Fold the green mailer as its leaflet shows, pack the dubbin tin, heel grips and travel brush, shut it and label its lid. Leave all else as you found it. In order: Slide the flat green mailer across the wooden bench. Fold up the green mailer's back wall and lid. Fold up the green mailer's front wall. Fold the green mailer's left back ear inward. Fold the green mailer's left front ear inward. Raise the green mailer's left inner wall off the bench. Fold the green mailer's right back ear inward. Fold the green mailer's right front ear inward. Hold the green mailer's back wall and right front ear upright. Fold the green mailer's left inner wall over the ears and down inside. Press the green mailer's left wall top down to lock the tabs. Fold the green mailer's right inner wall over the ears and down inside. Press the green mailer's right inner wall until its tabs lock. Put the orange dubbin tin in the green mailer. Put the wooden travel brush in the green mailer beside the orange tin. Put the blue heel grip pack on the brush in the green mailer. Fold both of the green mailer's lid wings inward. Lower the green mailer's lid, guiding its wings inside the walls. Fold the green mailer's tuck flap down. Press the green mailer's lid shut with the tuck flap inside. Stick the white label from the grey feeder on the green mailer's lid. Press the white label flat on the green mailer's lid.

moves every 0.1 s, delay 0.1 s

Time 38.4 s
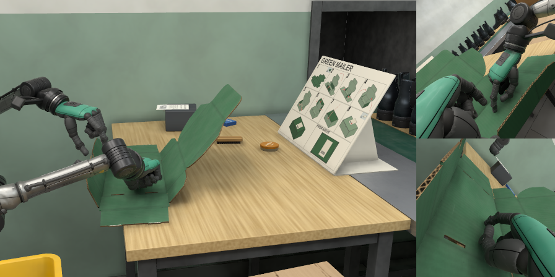C517 R460620516517594529505470595000t533578595i529609621m506540564r490538559l478538555e384588437 L428593537535593487413537533033t514486624i515420625m506456575r490460566l479461560e317588582

L502494546505508511500t501501500
L505497551503507506500
L507498553501507504500e502483531
Ri501491503 L508498554501507503500e501484527
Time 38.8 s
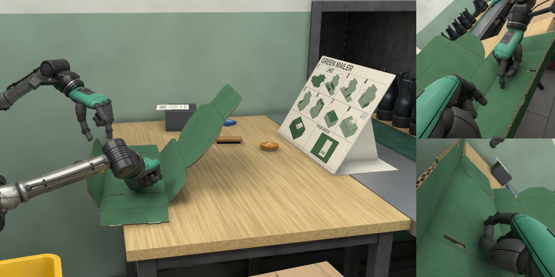C517 R461620516517594529505469595000t533578595i529609621m506540564r490538559l478538555e384588437 L428591557520597491413522545033t515486624i515420625m506456575r490460566l479461560e325582598

L509499553501507502500
L509499553501507502500
L508499553501507502500
L508499553501507502500
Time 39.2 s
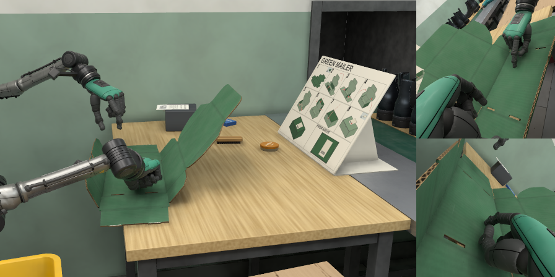C517 R461620516517594529505470595000t533578595i529610621m506540564r490538559l478538555e384588437 L431590579516598490418519554033t515487624i515420625m506456575r490460566l479461560e326575609

L506499543501506501500
L503499522
L501500506
hold
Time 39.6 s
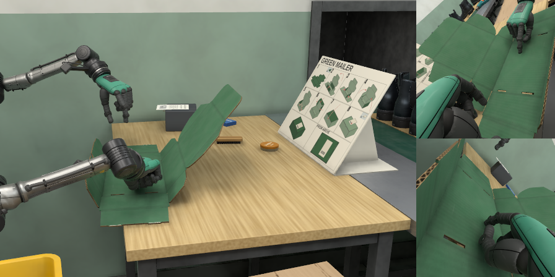C517 R461620516517594529505470595000t533578595i529609621m506540564r490538559l478538555e384588437 L433589594514598490422518560033t515487624i515420625m506456575r490460566l479461560e329571614

Ri501491503
Lt503499501i500497500
Ri500491503 Lt526487500i501485499m499499514r500500502l500500501
Lt548463489i505462491m498475543r498494531l500501511
Lt549442471i509452481m497424545r494455553l493484537
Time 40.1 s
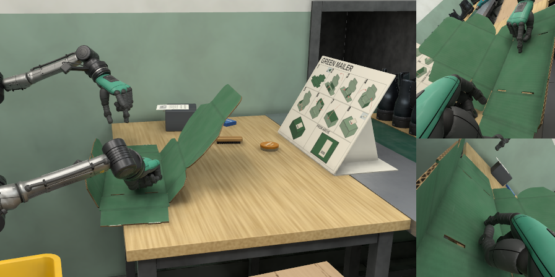C517 R460620516517594529505470595000t533578595i529610621m506540564r490538559l478538555e384588437 L433590594514598490421518559033t524484625i515414625m506457579r490460567l479461560e329571614

Lt522433457i509458476m499396508r487408533l483442539
Lt490444460i507478483m500421481r493407497l479423513
Lt483468476i503491491r501449482l487441490
Lt494491492i501500499m501496497l496479489
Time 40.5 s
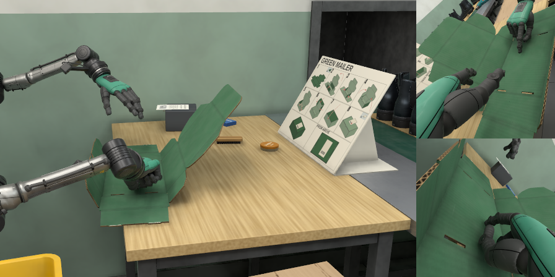C517 R460620516517594529505470595000t533578595i529610621m506540564r490538559l478538555e384588437 L433590594514598490421518559036t568409583i525361602m504356610r479375613l462407604e329571614

Lt498502504i501506506m500519514r502502502l498495495
Lt495510513i502516514m500576519r503545518l502517510
Lt485516517i503520515m501604480r507591498l512559507
Lt477518513i502521513m501579444r507588456l519576476
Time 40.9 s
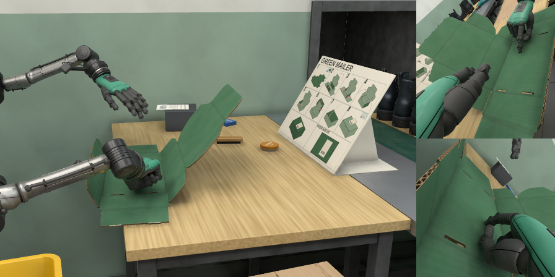C517 R460620516517594529505470595000t533578595i529610621m506540564r490538559l478538555e384588437 L433590594514598490421518559013t557402582i527367607m504382623r483375613l459388594e329571614

Lt480511506m501531448r504548438l514553455
Ri501492503 Lt489507502i500508504l509516460
Lt498503500i500504502m500500493l503501485
Lt500503500m500499495l501499495
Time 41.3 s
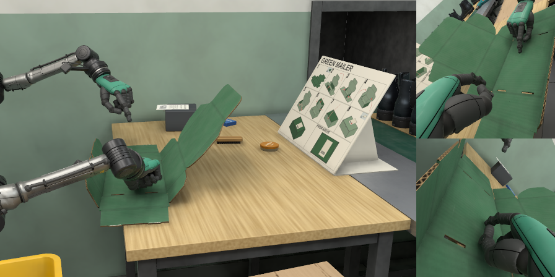C517 R460620516517594529505470595000t533578595i529610622m506540564r490538559l478538555e384588437 L433590594514598490421518559000t533419594i529388620m505461569r490463562l477464561e329571614

L508506501499501499500l500500498
Ri502492502 L522518505496504497500
L530528507495506495500l500500498
L529532506496506494500
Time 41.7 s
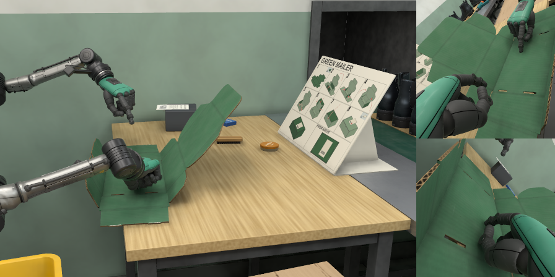C517 R460620516517594529505470595000t533578595i529610622m506540564r490538559l478538555e384588437 L437593594516598487423520561000t533422594i529390621m505460564r490463559l478463556e332572613

L520534504498504496500
L509535502499502498500
L502533501
Ri501492503 L500529499
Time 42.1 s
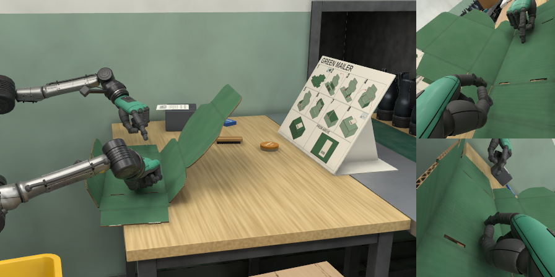C517 R461620516517594529505470595000t533578595i529610621m506540564r490538559l478538555e384588437 L445607596520596482429527564000t533422594i529390621m505460564r490463559l478463554e340575608

L500525499
L500522500
L500517500
hold
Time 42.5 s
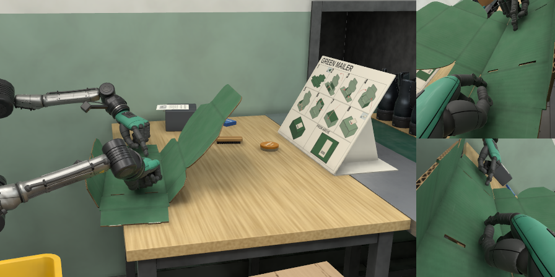C517 R460620516517594529505470595000t533578595i529610621m506540564r490538559l478538555e384588437 L445618596520596482429528564000t533422594i529390621m505460564r490463559l478463554e340578605

L500506500
Li499504502
hold
R500505499 Li499505502
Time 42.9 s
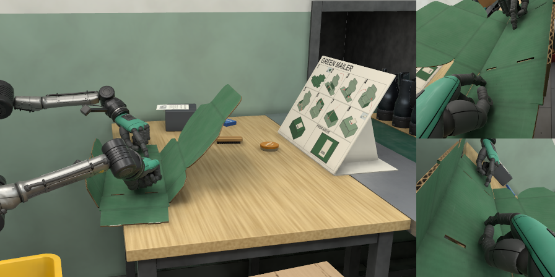C517 R460620516517594529505470595000t533578595i529610622m506540564r490538559l478538555e384588437 L445619596522596480429529564000t533422594i530387620m505460564r490463559l478463554e340578604

R501505500i501492502 L498505500i499505502
R502505500 L496505500i499506502
R503505500 L495504500i499507503
R504504501 L494504500i500509503
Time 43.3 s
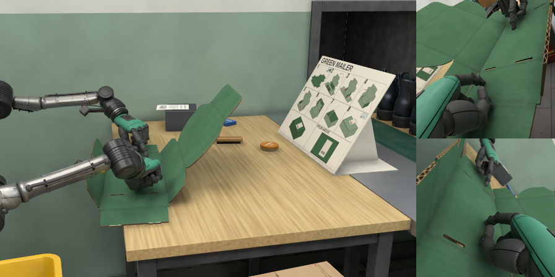C517 R461620516517594529504470595000t533578595i530610621m506540564r490538559l478538555e384588437 L445619596522596480429530564000t533422594i528386620m505460564r490463559l478463554e339578604

R504504501 L494504501
L495504501i501511504
R503505500 Li502511504
Ri497493502
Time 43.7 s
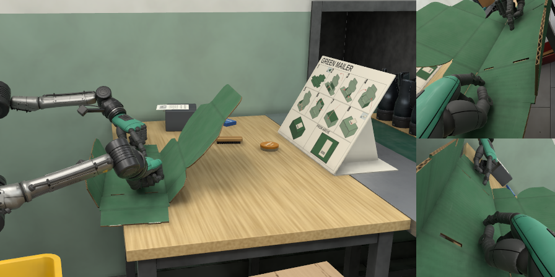C517 R462620517517594530504469595000t533578595i532609621m506540564r490538559l478538555e385588438 L443619596522596481429529564000t533422594i527385619m505460564r490463559l478463554e337578605

Li502512504
Ri496493503 Li502513505
L498504500i502514505
R503505500i496493503 L496504500i502515505
